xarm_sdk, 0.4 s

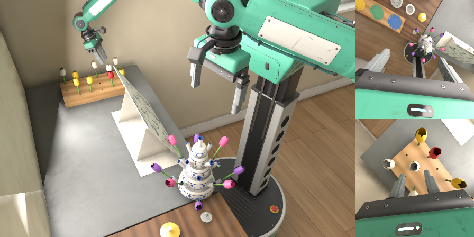R 314 -728 969, -22 33 -92, 76 64 5, 42. L 542 177 1419, 1 -1 -100, 0 -100 1, 110. Base. Camera 980 517 1862, -50 -52 -69, -73 68 2
right.set_servo_cartesian([313.8, -727.7, 969.1, 176.8, -22.9, 131.3])
right.set_gripper_position(325)
left.set_servo_cartesian([541.5, 177.5, 1419.1, 179.7, -0.3, 0.0])
left.set_gripper_position(850)
base.move(0.0, 0.0, 0.0)

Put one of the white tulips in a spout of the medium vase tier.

right.set_servo_cartesian([311.0, -722.3, 963.1, 177.4, -22.8, 131.1])
left.set_servo_cartesian([541.1, 177.7, 1419.2, 179.6, -0.4, 0.0])
